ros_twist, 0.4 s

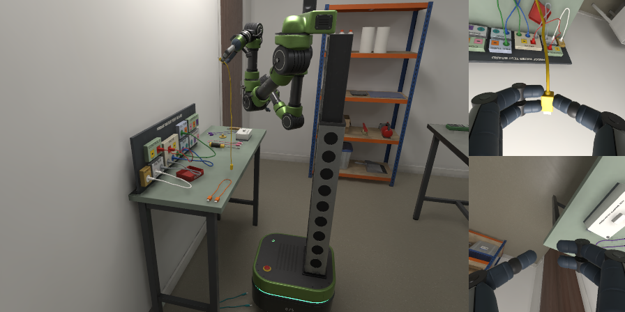R 251 -519 1052, 9 -28 -95, 85 52 -7, 26, tips 0 -22 130, 12 21 131, -12 21 131. L 415 116 1422, 62 35 -70, -23 94 26, 10, tips 0 15 128, 12 -12 130, -12 -12 130. Base. Camera -20 1548 1544, 23 -90 -37, -97 -25 0

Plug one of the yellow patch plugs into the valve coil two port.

right_twist: {linear: {x: 0.000, y: 0.000, z: 0.000}, angular: {x: 0.00, y: 0.00, z: 0.00}}
right_gripper: {position: 0.026}
right_thumb: {thumb_x: 0.000, thumb_y: 0.000, thumb_z: 0.000}
right_index: {index_x: 0.000, index_y: 0.000, index_z: 0.000}
right_middle: {middle_x: 0.000, middle_y: 0.000, middle_z: 0.000}
left_twist: {linear: {x: 0.000, y: 0.000, z: 0.000}, angular: {x: 0.00, y: 0.00, z: 0.00}}
left_gripper: {position: 0.000}
left_thumb: {thumb_x: 0.000, thumb_y: 0.000, thumb_z: 0.002}
left_index: {index_x: 0.000, index_y: 0.000, index_z: 0.000}
left_middle: {middle_x: 0.000, middle_y: 0.000, middle_z: 0.000}
cmd_vel: {linear: {x: 0.000, y: 0.000}, angular: {z: 0.000}}
